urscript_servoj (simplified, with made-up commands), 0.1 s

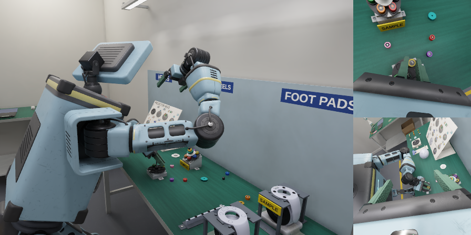R joints 115 30 -39 97 -63 91 0, 442 -63 464, -9 79 -61, 97 -7 -24, 110. L joints 85 25 -80 127 -147 85 59, 428 -6 67, 49 -33 -81, -56 -83 0, 19. Torso joints 409. Base. Camera -130 -927 578, 56 79 -24, 82 -57 1
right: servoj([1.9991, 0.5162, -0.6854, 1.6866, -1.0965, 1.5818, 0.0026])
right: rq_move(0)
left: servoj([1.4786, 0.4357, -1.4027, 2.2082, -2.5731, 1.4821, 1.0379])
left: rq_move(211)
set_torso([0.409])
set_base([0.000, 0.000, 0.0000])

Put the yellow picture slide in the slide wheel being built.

left: servoj([1.4590, 0.4399, -1.4123, 2.1951, -2.5968, 1.4611, 1.0391])
left: rq_move(225)
set_base([0.000, 0.000, 0.0001])
